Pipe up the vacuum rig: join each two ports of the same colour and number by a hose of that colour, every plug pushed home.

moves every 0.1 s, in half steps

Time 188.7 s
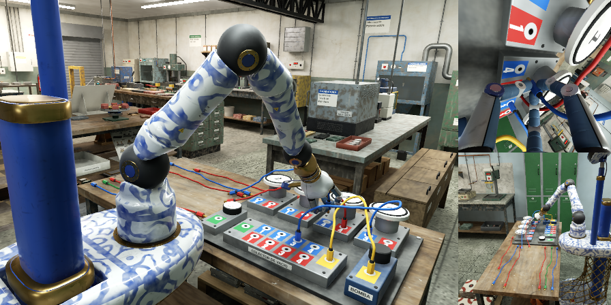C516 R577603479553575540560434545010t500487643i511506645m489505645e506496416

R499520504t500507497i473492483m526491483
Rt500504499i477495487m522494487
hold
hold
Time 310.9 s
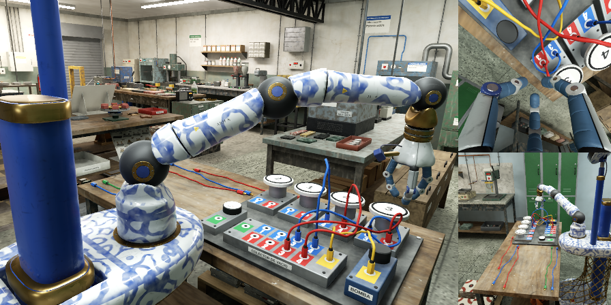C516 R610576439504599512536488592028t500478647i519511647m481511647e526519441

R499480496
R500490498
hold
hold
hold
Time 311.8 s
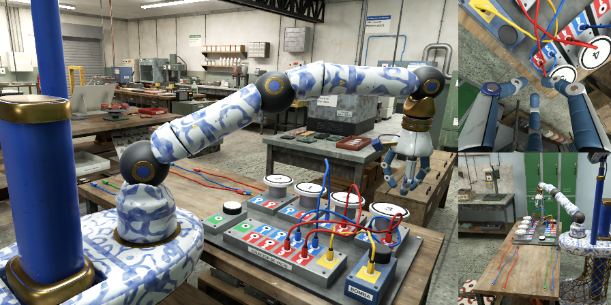C516 R607569441504599512535487593028t500478647i519511647m481511647e524515442

R435434550498482500500
R427436561496474499500
R424442571494466497500
R427454577494462497500
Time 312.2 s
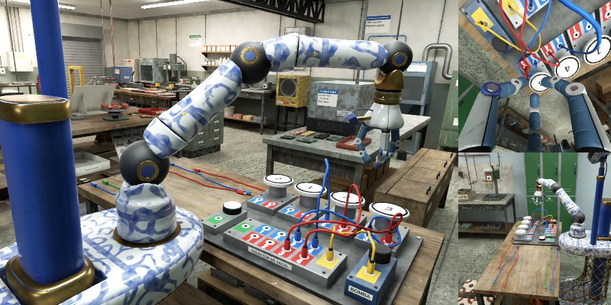C516 R593556453504599511518489598028t500478647i519511647m481511647e509499451

R430468584494460497500
R435482589492458497500
R440498592492458497500
R445512590492458497500
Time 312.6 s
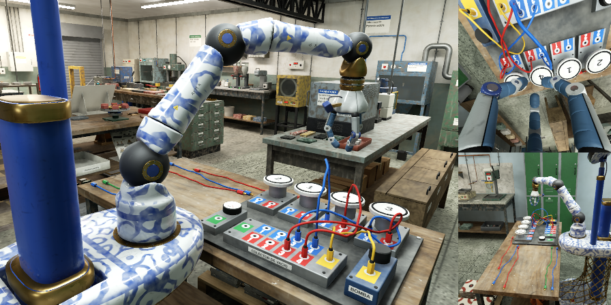C516 R579552471505600507488494599028t500478647i519511647m481511647e495490457

R449524589490456496500
R453534588490456496500
R456544586490458496500e474502536
R456554584490458498500
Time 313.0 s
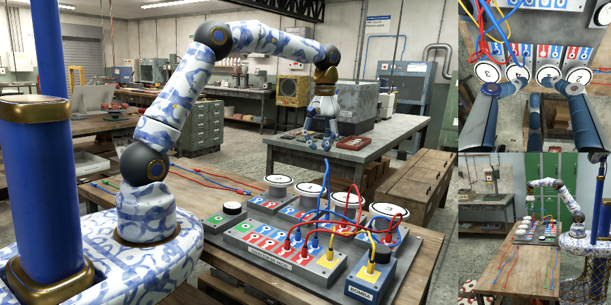C516 R569559490506600502457501590028t500478647i519511647m481511647e488488463

R456558582490458498500
R455562578490460498500
R453568577492462499500
R451572577492462501500
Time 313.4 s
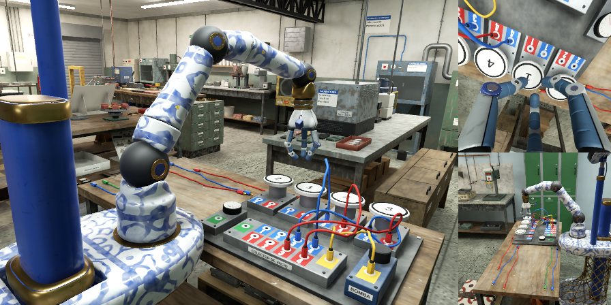C516 R559573507507600496433508573028t500478647i519511647m481511647e486491471

R449572575494466501500
R448568571496472499500
R453560561498480498500
R462548548500488498500
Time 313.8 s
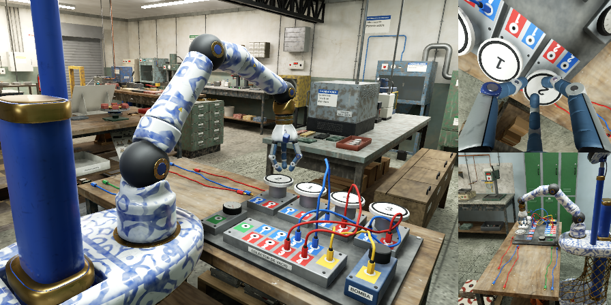C516 R549587522509599494419511557028t500478647i519511647m481511647e484495479

R472532534500494500500
R482518521
R492508509
hold
